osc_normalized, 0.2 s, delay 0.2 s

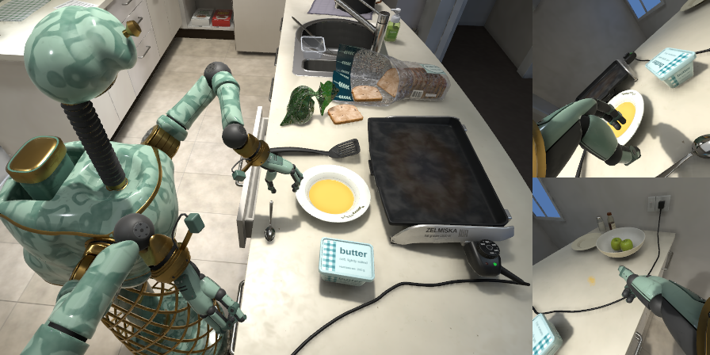R 331 -189 199, 65 42 -64, 22 -90 -37, 0, tips 54 80 67, 19 68 88, 4 71 94. L 397 134 100, 12 -5 -99, -98 -16 -11, 40, tips 13 -13 104, 18 -66 105, 4 -66 105. Camera 404 -418 751, -6 67 -74, 100 10 0

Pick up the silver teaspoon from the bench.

[0.001, -0.010, -0.002, 0.000, 0.000, 0.000, 1.00, 0.000, 0.000, 0.000, 0.000, 0.000, 0.000, 0.000, 0.000, 0.000, -0.061, -0.181, -0.119, 0.034, 0.026, -0.051, -0.01, 0.000, 0.000, 0.000, 0.000, 0.000, 0.000, 0.000, 0.000, 0.000]
